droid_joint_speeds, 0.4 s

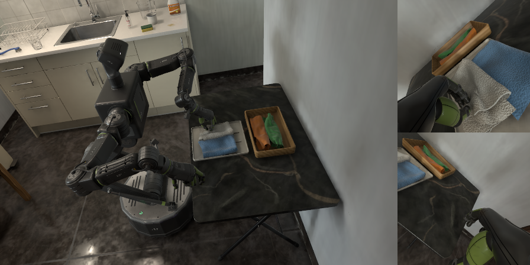R joints 86 104 -67 105 101 -72 -7, 358 -510 179, 0 0 -100, 99 16 0, 80, tips 15 -1 124, 24 94 126, 7 94 125, -10 41 66, -21 39 59. L joints 99 10 -105 111 57 -83 107, 431 -43 39, 0 1 -100, -100 0 0, 1, tips 16 -40 123, 23 -58 125, 6 -56 124, -10 -43 56, -22 -42 51. Torso joints 255. Base. Camera 525 -1177 1029, -10 74 -66, 99 0 -15

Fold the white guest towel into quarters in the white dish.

[0.00, 0.00, 0.00, 0.00, 0.00, 0.00, 0.00, 0.17, 0.000, 0.000, 0.000, 0.000, 0.000, 0.000, 0.000, 0.000, 0.000, 0.000, 0.000, 0.000, 0.000, 0.000, 0.000, -0.03, -0.01, -0.02, -0.01, -0.03, 0.01, 0.01, 1.00, -0.001, 0.032, 0.010, 0.003, -0.020, 0.005, 0.000, -0.021, 0.005, 0.000, 0.003, 0.009, 0.000, 0.002, 0.003, 0.000, 0.000, 0.000, 0.000]
